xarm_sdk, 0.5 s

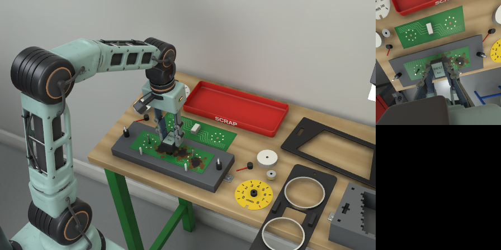R 418 -5 62, -1 0 -100, 12 -99 0, 35. Base. Camera -358 -755 1163, 53 47 -70, 59 -80 -9
arm.set_servo_cartesian([418.5, -4.7, 62.2, 179.9, 0.4, 7.1])
arm.set_gripper_position(213)
base.move(0.0, 0.0, 0.0)

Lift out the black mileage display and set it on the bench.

arm.set_servo_cartesian([485.9, -79.0, 70.9, 180.0, 0.4, 7.1])
arm.set_gripper_position(164)
